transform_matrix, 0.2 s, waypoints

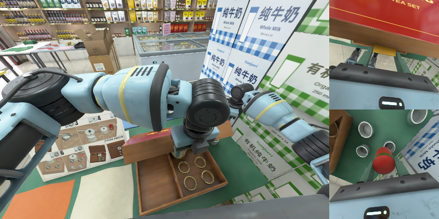R 573 -416 134, 1 1 -100, 87 -50 1, 53. L 331 -98 294, 7 1 -100, 17 -98 0, 60. Base. Head -6 42. Camera 165 -8 631, 73 -7 -67, -10 -100 0
right matrix: 0.501 0.865 0.012 0.573 0.865 -0.501 0.010 -0.416 0.015 0.006 -1.000 0.134; gripper: 0.053
left matrix: 0.983 0.174 0.067 0.331 0.173 -0.985 0.012 -0.098 0.068 0.000 -0.998 0.294; gripper: 0.060
base: 0.000 0.000 0.000
head: -0.099 0.740

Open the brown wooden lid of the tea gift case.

right matrix: 0.501 0.865 0.011 0.573 0.865 -0.502 0.011 -0.416 0.015 0.004 -1.000 0.135; gripper: 0.047
left matrix: 0.978 0.172 0.121 0.374 0.170 -0.985 0.025 -0.091 0.123 -0.004 -0.992 0.328; gripper: 0.054
